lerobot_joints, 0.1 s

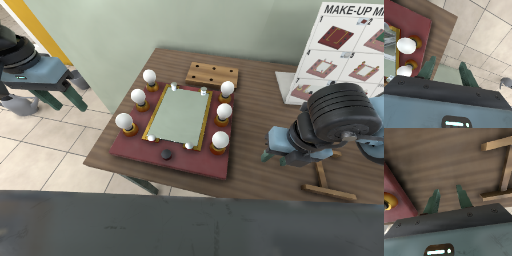R joints 109 58 -82 140 -96 93 91, 349 -221 838, -1 0 -100, -17 -99 0, 40. L joints 143 67 -101 119 101 -94 -130, 436 326 942, 0 0 -100, 2 100 0, 57. Torso joints 342. Base. Camera 204 2 1227, 52 2 -85, 4 -100 0
{"right_j1.pos": 109.0, "right_j2.pos": 58.3, "right_j3.pos": -82.3, "right_j4.pos": 139.7, "right_j5.pos": -96.3, "right_j6.pos": 92.9, "right_j7.pos": 90.5, "right_grip.pos": 37, "left_j1.pos": 142.9, "left_j2.pos": 67.1, "left_j3.pos": -101.1, "left_j4.pos": 119.1, "left_j5.pos": 101.2, "left_j6.pos": -93.7, "left_j7.pos": -129.6, "left_grip.pos": 52, "t1.pos": 341.7, "forward.pos": 0.0, "left.pos": 0.0, "turn_left.pos": 0.0}

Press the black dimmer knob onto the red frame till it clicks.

{"done": true}
